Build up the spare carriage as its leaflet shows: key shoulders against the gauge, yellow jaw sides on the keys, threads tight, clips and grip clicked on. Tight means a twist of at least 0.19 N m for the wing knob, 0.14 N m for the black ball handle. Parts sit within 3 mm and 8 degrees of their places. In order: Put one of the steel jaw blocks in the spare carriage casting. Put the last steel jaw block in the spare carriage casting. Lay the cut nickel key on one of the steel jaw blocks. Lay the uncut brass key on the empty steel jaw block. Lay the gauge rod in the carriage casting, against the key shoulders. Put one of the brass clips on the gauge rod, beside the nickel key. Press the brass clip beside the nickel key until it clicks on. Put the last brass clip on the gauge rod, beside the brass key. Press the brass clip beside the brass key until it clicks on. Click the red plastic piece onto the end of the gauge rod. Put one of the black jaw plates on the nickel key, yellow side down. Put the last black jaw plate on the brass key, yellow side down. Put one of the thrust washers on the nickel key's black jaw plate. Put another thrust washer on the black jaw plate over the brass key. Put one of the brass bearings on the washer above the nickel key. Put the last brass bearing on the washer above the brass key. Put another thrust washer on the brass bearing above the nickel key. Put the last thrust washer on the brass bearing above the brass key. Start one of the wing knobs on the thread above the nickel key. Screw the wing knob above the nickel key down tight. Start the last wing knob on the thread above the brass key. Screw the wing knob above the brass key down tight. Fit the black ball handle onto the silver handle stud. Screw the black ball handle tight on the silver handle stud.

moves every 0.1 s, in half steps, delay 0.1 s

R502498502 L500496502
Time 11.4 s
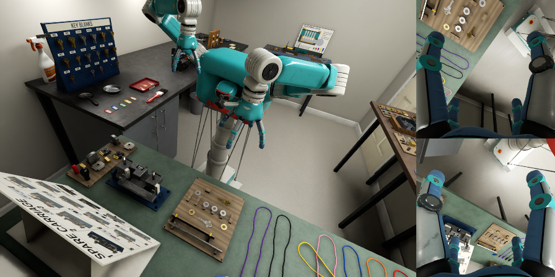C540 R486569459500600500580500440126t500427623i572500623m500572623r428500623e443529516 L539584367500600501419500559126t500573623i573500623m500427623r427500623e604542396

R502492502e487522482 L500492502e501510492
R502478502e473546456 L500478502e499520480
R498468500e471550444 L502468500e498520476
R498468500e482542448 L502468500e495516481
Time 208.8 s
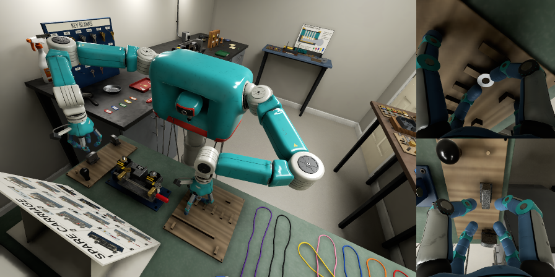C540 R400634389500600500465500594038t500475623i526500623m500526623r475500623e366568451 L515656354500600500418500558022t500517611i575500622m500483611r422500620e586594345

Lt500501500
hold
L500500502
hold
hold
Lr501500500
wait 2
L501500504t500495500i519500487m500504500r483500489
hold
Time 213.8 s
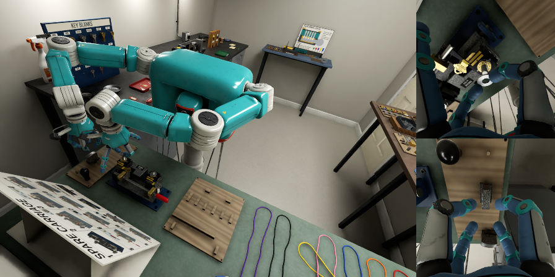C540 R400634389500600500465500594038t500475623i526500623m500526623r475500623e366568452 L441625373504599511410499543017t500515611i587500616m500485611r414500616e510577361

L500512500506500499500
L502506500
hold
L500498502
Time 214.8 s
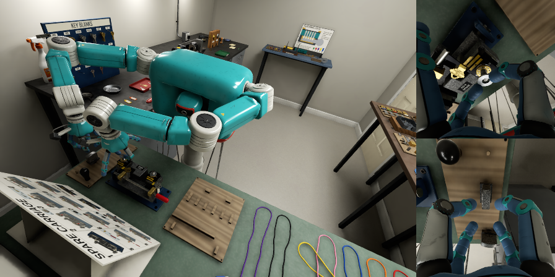C540 R400634389500600500465500594038t500475623i526500623m500526623r475500623e366568452 L441628373507598518410498543017t500515611i587500616m500485611r414500616e509579362

hold
hold
hold
L502504502492500503500
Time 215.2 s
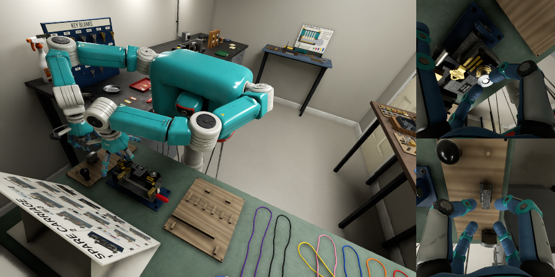C540 R400634389500600500465500594038t500475623i526500623m500526623r475500623e366568452 L441628373507598518410498543017t500515611i587500616m500485611r414500616e509580362

L503508504485500506500
L500512502487500506500
L500510502490500503500
hold
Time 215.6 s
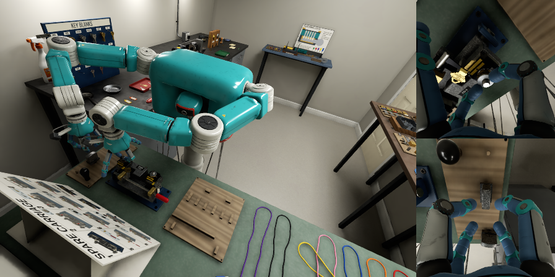C540 R400634389500600500465500594038t500475623i526500623m500526623r475500623e366568452 L441630373503599510410499543017t500515611i587500616m500485610r414500616e510580360

L500500502
hold
hold
Lm500502499
Lt500499500m500501500
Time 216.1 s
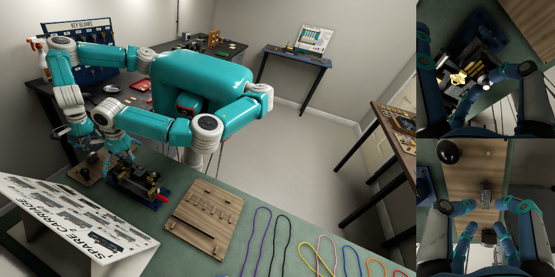C540 R400634389500600500465500594038t500475623i526500623m500526623r475500623e366568451 L441632373503600508410499543017t500515611i587500616m500485611r414500616e511580360

Lt500501500m500499500
Lt500503500m500498500
Lt500504500m500496500
Lt500504500i503500498m500496500r497500498
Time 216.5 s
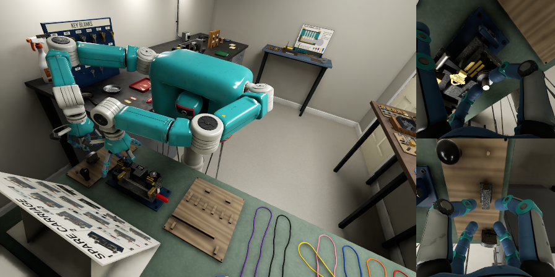C540 R400634389500600500465500594038t500475623i526500623m500526623r475500623e366568451 L441632373503600508410499543019t500516611i587500616m500484611r414500616e511580360

Lt500503500i506500496r494500496
Li507500494r492500494
Li506500495r493500495
Li504500497m500499500
